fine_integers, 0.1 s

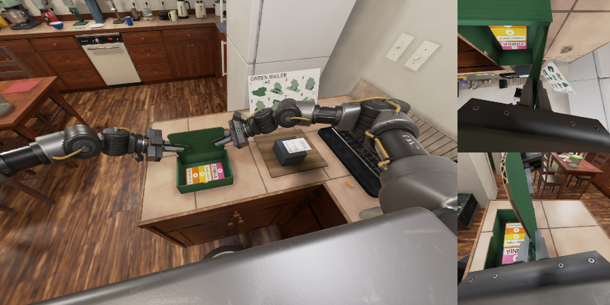R 545 -60 172, 15 84 -51, 96 1 29, 8. L 546 94 173, 14 -85 -51, 96 -2 29, 7. Head -12 52. Camera 122 -16 644, 60 -13 -79, -21 -98 0
54535,-5981,17191,-15308,-18119,-11640,802,54597,9417,17338,16661,13914,-6294,750,-2078,9093

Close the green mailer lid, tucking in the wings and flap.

53523,-5895,16413,-14596,-19291,-13774,720,53754,9367,16365,16608,12546,-4410,527,-2075,9090
